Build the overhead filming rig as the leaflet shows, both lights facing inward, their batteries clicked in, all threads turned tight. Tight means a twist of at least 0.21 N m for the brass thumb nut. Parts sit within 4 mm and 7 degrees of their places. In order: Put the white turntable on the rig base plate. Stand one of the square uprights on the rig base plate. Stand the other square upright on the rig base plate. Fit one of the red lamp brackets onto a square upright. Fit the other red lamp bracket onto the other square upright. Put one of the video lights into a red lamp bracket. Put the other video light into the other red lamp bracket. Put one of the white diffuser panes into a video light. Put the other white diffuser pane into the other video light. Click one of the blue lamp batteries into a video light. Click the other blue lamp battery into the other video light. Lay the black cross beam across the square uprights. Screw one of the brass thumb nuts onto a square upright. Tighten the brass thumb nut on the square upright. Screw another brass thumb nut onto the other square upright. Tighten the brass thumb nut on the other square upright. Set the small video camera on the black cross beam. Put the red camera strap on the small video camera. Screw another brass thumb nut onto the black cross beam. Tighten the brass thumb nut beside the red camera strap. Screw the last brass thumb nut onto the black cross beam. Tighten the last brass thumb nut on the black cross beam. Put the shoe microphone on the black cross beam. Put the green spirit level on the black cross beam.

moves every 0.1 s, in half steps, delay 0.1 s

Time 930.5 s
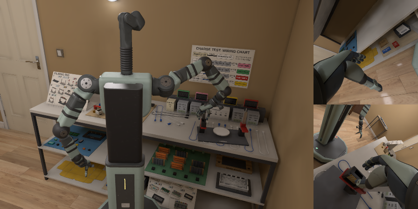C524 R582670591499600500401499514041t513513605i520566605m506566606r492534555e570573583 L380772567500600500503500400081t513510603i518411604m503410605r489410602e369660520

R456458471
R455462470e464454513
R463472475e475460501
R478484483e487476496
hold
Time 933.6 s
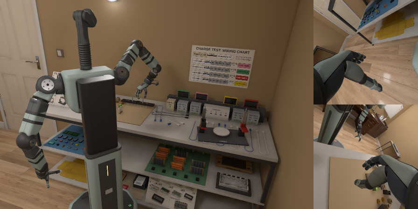C524 R474662656499600500409499459041t513512605i520566605m506566606r492534555e465563651 L321772537500600501556500417081t513510603i518411604m503410605r489410602e337660491

hold
hold
hold
hold
hold
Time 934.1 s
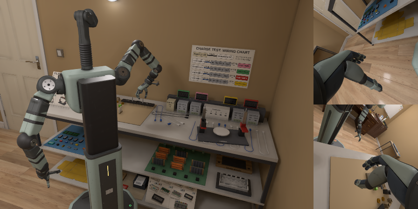C524 R474662656499600499409499459041t513512605i520566605m506566606r492534555e465563651 L321772537500600500556500417081t513510603i518411604m503410605r489410602e337660492

R483502515498514501500
R462506534498528499500
R442510552496546499500
R429512565494560500500
R426512570492568500500
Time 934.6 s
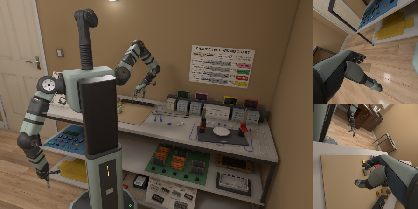C524 R467664662499600498403499477041t513512605i520566605m506566606r492534555e466562650 L322772537500600500556500417081t513510603i518411604m503410605r489410602e336660492

R426510568492570500500
R427510566494570502500
R428510564494570502500
R430512563493570504500
R432512562493570504500
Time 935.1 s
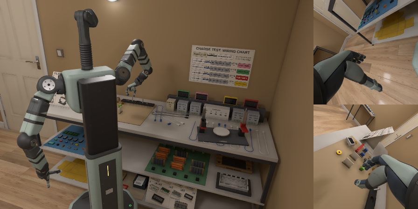C524 R446668683495599491411499545041t513512605i520566605m506566606r492534555e463561651 L322772537500600500556500417081t513510603i518411604m503410605r489410602e336660492

R434512562495570505500
R434512560495570505500
R435514558496570507500
R435514558496570507500
R437514557498570507500
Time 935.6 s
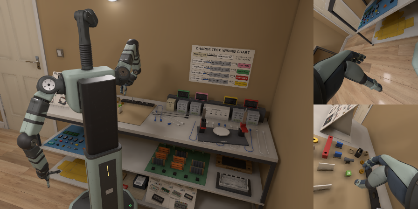C524 R430671698485599492450499587041t513512605i520566605m506566606r492534555e455562653 L322772537500600500556500417081t513510603i518411604m503410605r489410602e337660492

R436514555498572507500
R436516555500572508500
R436518555500570508500
R438522553500570508500
R440526552502570508500
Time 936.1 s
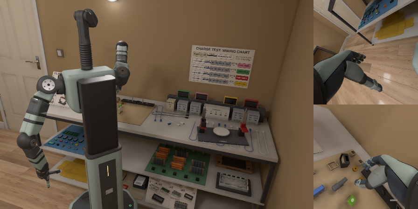C524 R413676714476597503512500599041t513512605i520566605m506566606r492534555e435567657 L321772537500600500556500417081t513510603i518411604m503410605r489410602e337660492

R441530550504570507500
R444534547504566507500
R456534537504550505500
R470534525501534504500
R485530513501516502500
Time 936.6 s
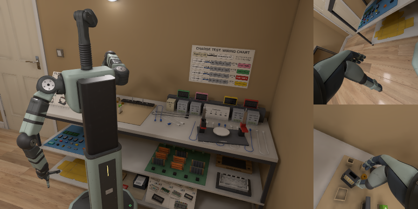C524 R397684727477595520564500577041t513512605i520566605m506566606r492534555e414587658 L321772537500600500556500417081t513510603i518411604m503410605r489410602e337660492

R493524506
R499512502502500499500
hold
R501500498
hold
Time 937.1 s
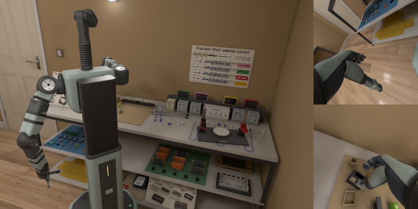C524 R395689730478595522570500572041t513512605i520566605m506566606r492534555e411595657 L321772537500600500556500417081t513510603i518411604m503410605r489410602e337660492

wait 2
R504498499
R506498500
hold
R502500499
hold
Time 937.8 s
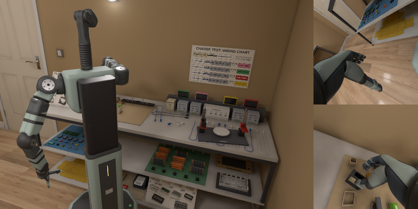C524 R396689730478595522570500572041t513512605i520566605m506566606r492534555e411595657 L321772537500600500556500417081t513510603i518411604m503410605r489410602e337660492

hold
hold
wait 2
R501510498
R501522496500498500500
R501528496
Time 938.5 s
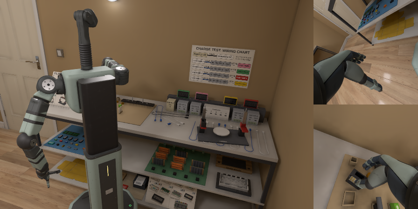C524 R395691729478595522570500572041t513512605i520566605m506566606r492534555e411596657 L321772537500600500556500417081t513510603i518411604m503410605r489410602e337660492

R502526499
R504524499
R503520497
R501510498500500500500
hold
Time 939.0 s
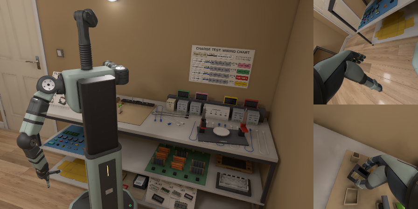C524 R396698729478595522569500572041t513512605i520566605m506566606r492534555e410603657 L321772537500600500556500417081t513510603i518411604m503410605r489410602e337660492

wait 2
Rt500505500i500497500m500496500
Rt500508500i500493500m500492500
Rt500511500i500490500m500490500
Rt500511500i500489500m500489500
Rt500504500i500496500m500494500
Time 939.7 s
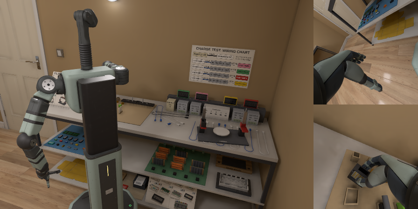C524 R395698729478595521569500572027t513520605i520560605m506559606r492534555e410603657 L321772537500600500556500417081t513510603i518411604m503410605r489410602e337660492

Rt500500499i501500500m500498499
Rt500508498i500497499m499496498r500500499
Rt501516495i499493498m499493497r500500497
Rt502520493i498491497m499491496
Rt502519494r500500498
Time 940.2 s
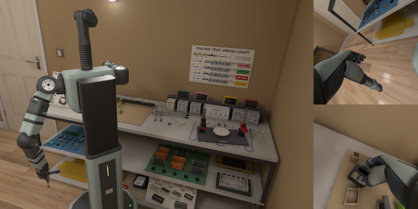C524 R395698729478595521569500572019t513524604i520556605m505555606r492534554e410603657 L321772537500600500556500417081t513510603i518411604m503410605r489410602e337660492

Ri499490497m500489496r500500498
Rr500500498
Rm500490496r500500498
hold
Rt501519494r500500498
R503488497
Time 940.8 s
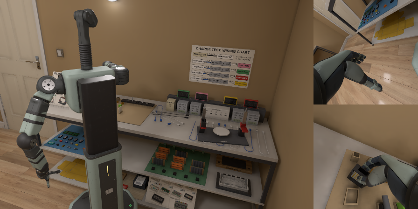C524 R395698729478595521569500572019t513524604i520555605m505555605r492534550e410603657 L321772537500600500556500417081t513510603i518411604m503410605r489410602e337660492

R504472493
R508450477r500501499
R514434454
R522426431
R531426410r500501499
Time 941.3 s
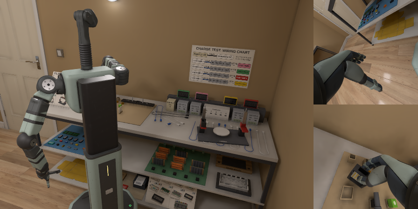C524 R397689724478595522569500572019t513524604i520555605m505555605r492534548e412591657 L321772537500600500556500417081t513510603i518411604m503410605r489410602e337660492

R532440412
R526458430
R519478457
R509492481
hold
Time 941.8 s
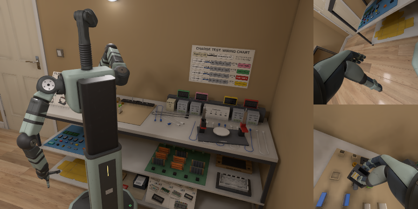C524 R403675706478595522569500572019t513524604i520555605m505555605r492535547e418571654 L321772537500600500556500417081t513510603i518411604m503410605r489410602e337660492

hold
hold
B499499497
B496495487
B493490473
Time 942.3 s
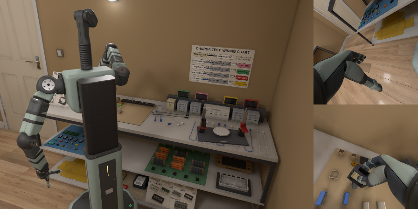C524 R404675705478595522569500572019t513524604i520555605m505555605r492535547e419571654 L321772538500600500556500417081t513510603i518411604m503410605r489410602e337660492

B489486459
B485482447
B482478437
B480476429
B478475425
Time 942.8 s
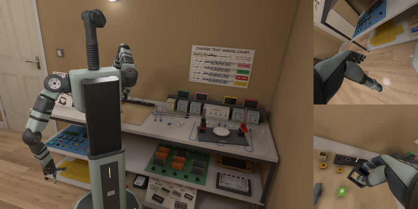C524 R439675703482595525580500560019t513524604i520555605m505555605r492535547e446570650 L331772550500600500542500409081t513510603i518411604m503410605r489410602e339660503

B478475425
B479475427
B481477432
B483480439
B486483450
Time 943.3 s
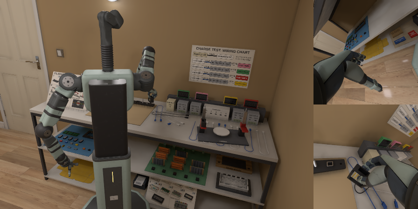C524 R497675686489595529593500537019t513524604i520555605m505555605r492535547e489571633 L352772568500600500516500401081t513510603i518411604m503410605r489410602e347660520

B490487463
B494492477
hold
hold
hold
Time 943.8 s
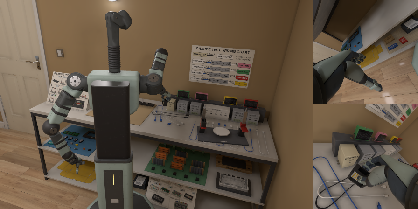C524 R521675673492595530597500525019t512524604i520555605m505555605r492535547e506571622 L363772573500600500504500400081t513510603i518411604m503410605r489410602e351660527

hold
hold
hold
hold
hold
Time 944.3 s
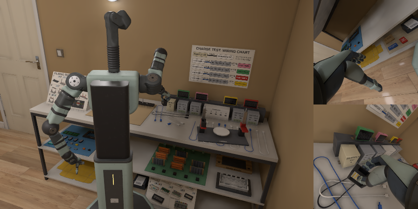C524 R520675673492595530597500525019t512524604i520555605m505555605r492535547e506571622 L362772573500600500504500400081t513510603i518411604m503410605r489410602e351660526

R503496497
R518486495
R541472491500502500500
R569460479501504499500
R591456464500504497500
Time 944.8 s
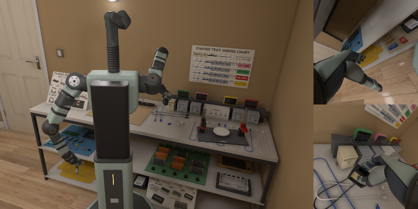C524 R526671672493595530597500524019t512524604i520555605m505555605r492535547e511566618 L362772573500600500504500400081t513510603i518411604m503410605r489410602e351660526

R601462449500504497500
R602470437500506497500
R599476428500506497500
R598482424500506497500
R596488420500506497500
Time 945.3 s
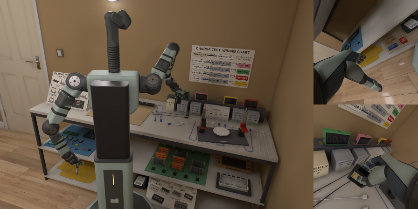C524 R550663659496595530598497520019t512524604i520555605m505555605r492535547e526559608 L362772573500600500504500400081t513510603i518411604m503410605r489410602e351660526

R592490419500504497500
R590492417500504497500
R592494416500506497500
R590498414498506496500e537494439
R589500413498506496500e509488470
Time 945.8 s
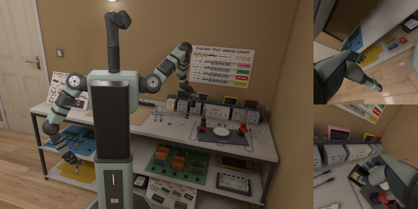C524 R575661638500595530599495516019t512524604i520555605m505555605r492535547e542556589 L362772573500600500504500400081t513510603i518411604m503410605r489410602e351660527

R589500413500506497500e489490503
R587496415500506497500e496498504
R587498415498506496500e510510498
R589500413500508497500e525518485
R591502413500508497500e531526485
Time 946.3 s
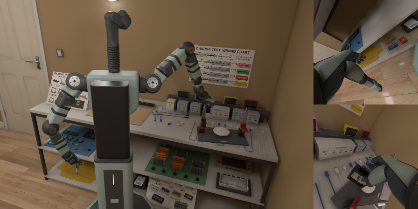C524 R598662616504596529599493511019t512524604i520555605m505555605r492535547e544555585 L362772573500600500504500400081t513510603i518411604m503410605r489410602e351660527

R592502416500508497500e531534490
R592500419498508496500e533536485
R592498421500508494500e539538473
R595498424500510494500t503519494i499491498r500501499e540542466
R598500430498512493500
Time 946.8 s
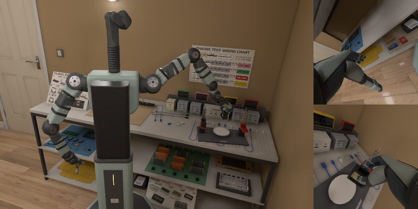C524 R623662594509596528599490504019t512524604i520555605m505555605r492535547e553563581 L362772573500600500504500400081t513510603i518411604m503410605r489410602e351660527

R596502444498512493500
R590506458497512494500
R574514476497512494500
R556522492498510493500
R535526500
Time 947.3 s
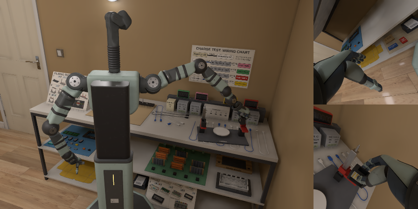C524 R650665580516596524599485493019t513524604i520555605m505555605r492536546e563580572 L363772573500600500504500400081t513510603i518411604m503410605r489410602e351660526

R520526502
R509524503
R503520500
R500510500
hold
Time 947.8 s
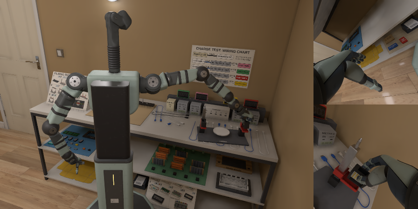C524 R654672581518595524598483492019t513524604i520555605m505555605r492536546e565587569 L362772573500600500504500400081t513510603i518411604m503410605r489410602e351660526

R497498500
hold
Rt501519494
hold
hold
hold
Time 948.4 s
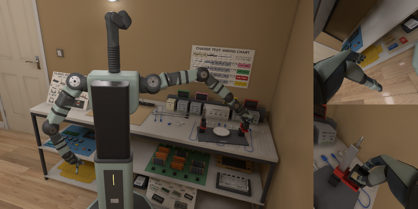C524 R654672581518595524598483492019t513524604i520555605m505555605r492536546e565587569 L362772573500600500504500400081t513510603i518411604m503410605r489410602e351660527

hold
hold
R494496500
hold
R496498502
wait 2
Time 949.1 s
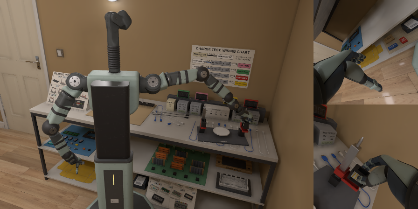C524 R654672581518595524598483492019t513524604i520555605m505555605r492536546e565587570 L362772573500600500504500400081t513510603i518411604m503410605r489410602e351660526

R500504503501500501500
R500510506503500503500
R499514504
R497512503
R496506504
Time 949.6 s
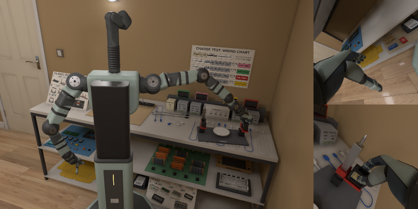C524 R654674582517595525598485491019t513524604i520555605m505555605r492536546e566589569 L363772573500600500504500400081t513510603i518411604m503410605r489410602e351660526

R493500507
R496500504504500504500
R501502499509500508500
R504504493512500514500
R507506493512498517500
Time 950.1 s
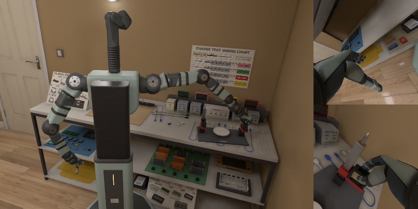C524 R654676583514595528599488491019t513524604i520555605m505555605r492536546e566591567 L362772573500600500504500400081t513510603i518411604m503410605r489410602e351660527

R505506494510498515500
R503504494509500511500
R500500497506500505500
hold
hold
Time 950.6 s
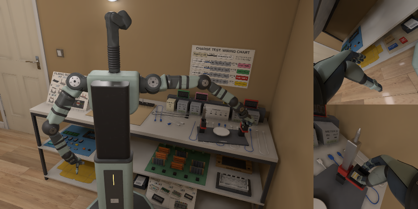C524 R655677582504593536600500491019t513524604i520555605m505555605r492536546e568597562 L363772573500600500504500400081t513510603i518411604m503410605r489410602e351660526

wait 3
Rt500510497i499495498m500495498
Rt499500500i500499500m500499500
Rt500499500i500501500m500501500
hold
Rt501500500i500501500m500501500
Rt500499500i500501500m500501500
Rt500495500i500505500m500505500
Rt500494500i500506500m500507500r500499504
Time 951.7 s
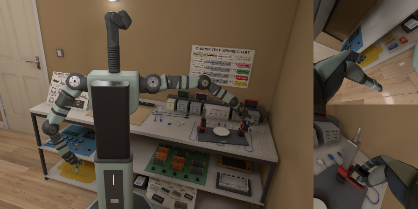C524 R655677582504593536600500491024t513521605i520557605m506557606r492536546e568597562 L362772573500600500504500400081t513510603i518411604m503410605r489410602e351660526

R499498499t500496500m500505500
Ri500502500r500499504
Rr500499504
Rr500499504
Rr500499504
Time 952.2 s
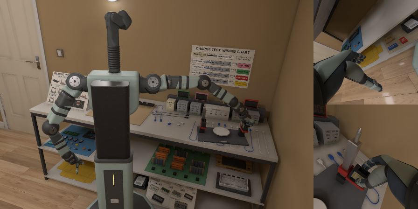C524 R655678582504593536600500491034t513516605i520563606m506563606r492535552e568597562 L362772573500600500504500400081t513510603i518411604m503410605r489410602e351660526

hold
hold
R497480500t500504500i500496500m500496500
R494460500t500505500i500494500m500494500
R480456504500494500500t500505500i500494500m500494500
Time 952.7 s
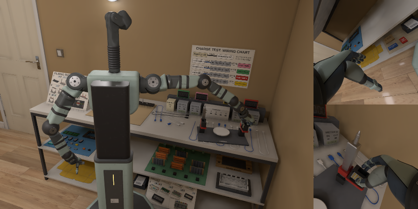C524 R655675582504593536600499491030t513518605i520561606m506561606r492534556e567596563 L363772573500600500504500400081t513510603i518411604m503410605r489410602e351660526

R462462509499488501500t500504500i500495500m500495500
R440458521497478500500t500502500i500499500m500499500
R418454533496468499500t500505499i499497499m500497499r500500499
R403454543494462500500t500501500i500499500m500499500r499500500
R395458555494458500500t500502500i500498500m500498500r499500500e465430541
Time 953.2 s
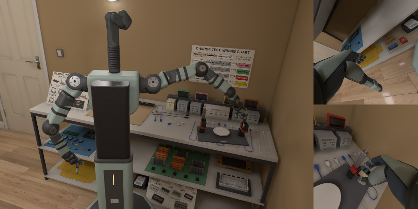C524 R640664587498594534600499510018t513524604i520555605m506555605r492534555e563580571 L363772573500600500504500400081t513510603i518411604m503410605r489410602e351660526

R392466564494456500500t500508498i500495499m499495498r500500499
R392474566494454500500t500501500i500499500m500499500r501500500
R391482568494452500500i500501500m500501500
R391484571496452499500r500500501
R390486572494452497500
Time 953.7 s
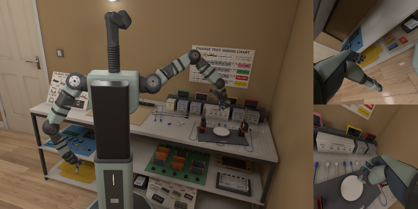C524 R612657604486596525588500548014t513526604i520553605m505553605r492534555e553565583 L363772573500600500504500400081t513510603i518411604m503410605r489410602e351660527

R388488571494452497500i500501500
R389492569496454496500
R391494568497454497500
R389496567497454497500
R388496565496454496500
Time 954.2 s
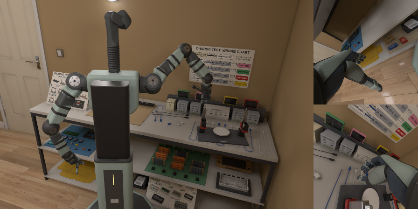C524 R583655623481597514560500580016t513525604i520554605m505554605r492534556e541558594 L362772573500600500504500400081t513510603i518411604m503410605r489410602e351660527

R386496564497452494500
R385498562497452494500
R385500560498454496500
R385500557498454496500
R385500554500454494500
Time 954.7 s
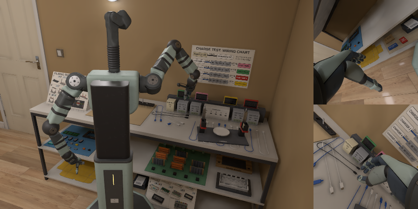C524 R550655641482598502516501599016t513525604i520554605m505554605r492534556e522554606 L362772573500600500504500400081t513510603i518411604m503410605r489410602e351660527

R382500551500452494500
R380502550500454494500
R380502547501454493500
R379504543503454494500e423510524
R377504542501454496500
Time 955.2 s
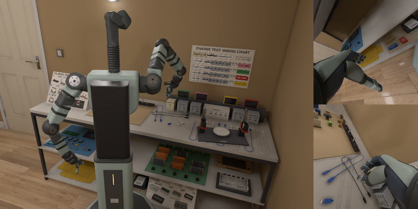C524 R518656654489599496474501596016t513525604i520554605m505554605r492534556e503555613 L362772573500600500504500400081t513510603i518411604m503410605r489410602e351660527

R377506539501454496500
R377508536504454496500
R377510533504454496500
R378514532504456496500
R377516530504456496500
